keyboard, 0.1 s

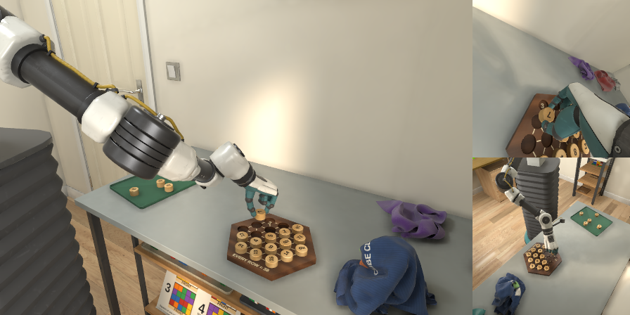R 67 513 783, 0 100 1, 91 0 41, 16, tips 15 25 124, 15 66 126, 6 45 62, -10 43 56, -22 42 50. Base. Camera 1359, 0 40 92, 100 1 0

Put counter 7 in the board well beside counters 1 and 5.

> d6 f1 s5 e2 x15
